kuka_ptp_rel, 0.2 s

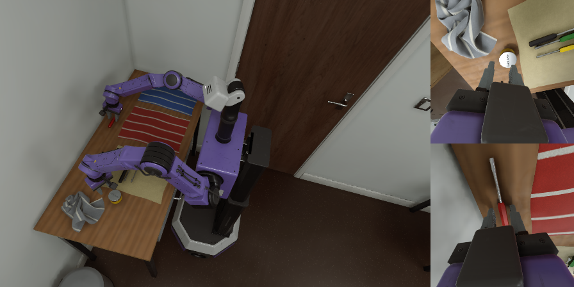R joints 103 14 39 49 112 69 -87, 690 -216 148, 15 0 -99, -99 2 -15, 33. L joints 150 3 2 101 10 -57 -12, 513 247 251, 0 0 -100, -52 -85 0, 35. Torso joints 728. Base. Camera 81 652 1365, 0 -58 -82, -97 -19 14

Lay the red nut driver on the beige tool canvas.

R: PTP_REL {A1 -0.62, A2 -0.12, A3 0.09, A4 -0.38, A5 -0.04, A6 -0.36, A7 0.09}
L: PTP_REL {A1 0.05, A2 -0.01, A3 0.00, A4 0.06, A5 0.00, A6 0.02, A7 0.00}
